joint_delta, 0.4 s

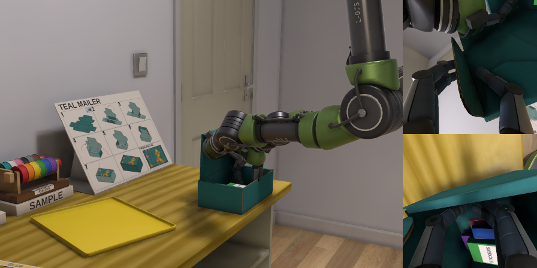R joints -40 13 62 -48 -32 -125, 542 74 21, 27 -1 -96, -93 -26 -26, 4, tips 0 -11 146, 12 11 147, -12 9 146. L joints 15 -19 101 44 -33 -104, 516 176 190, 76 -65 -4, 42 53 -74, 28, tips 0 20 143, 12 -27 146, -12 -23 145. Torso joints 801. Base. Camera -614 987 478, 82 -54 -20, -55 -84 1

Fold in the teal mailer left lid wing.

R498506469477507527520t500499500i500509503m500531507 L489502482498546459487t500497500i500512498m500507499 T499 B500500500
